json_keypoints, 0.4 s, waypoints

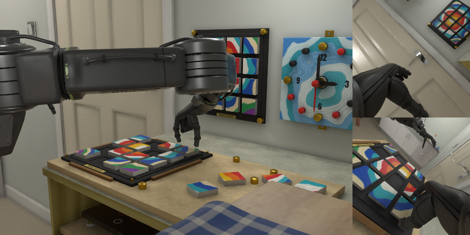R 564 -148 66, 0 0 -100, 2 100 0, 35, tips 13 6 105, 12 70 105, 6 38 53, -8 34 48, -18 33 43. L 500 380 130, 71 0 -71, -71 0 -71, 81, tips 13 10 103, 18 -89 104, 3 -90 105, -11 -90 102, -24 -88 86. Base. Camera -187 -801 344, 72 66 -21, 68 -74 -1
{"right": {"points": [563.4, -147.1, 186.5, 563.2, -175.0, 66.6, 564.1, -120.2, 66.4], "thumb": [13.0, 6.4, 104.7], "index": [12.5, 69.7, 105.1], "middle": [5.6, 38.1, 52.8], "ring": [-8.1, 33.9, 47.9], "little": [-18.5, 33.4, 43.3]}, "left": {"points": [415.1, 379.3, 214.7, 464.1, 379.7, 94.2, 535.4, 379.6, 165.2], "thumb": [12.7, 10.3, 103.3], "index": [17.7, -89.0, 104.2], "middle": [3.3, -89.5, 105.2], "ring": [-10.5, -90.1, 102.1], "little": [-23.6, -87.9, 85.7]}, "base": [0.0, 0.0, 0.000]}

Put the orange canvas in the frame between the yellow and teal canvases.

{"right": {"points": [525.9, -257.5, 204.0, 514.9, -285.1, 84.0, 536.1, -229.9, 83.9], "thumb": [13.0, 4.4, 104.7], "index": [12.5, 74.0, 105.1], "middle": [5.6, 37.4, 60.9], "ring": [-8.0, 34.3, 53.4], "little": [-17.5, 32.5, 47.2]}, "left": {"points": [414.7, 378.6, 215.1, 463.8, 379.1, 94.6, 535.1, 379.0, 165.6]}}
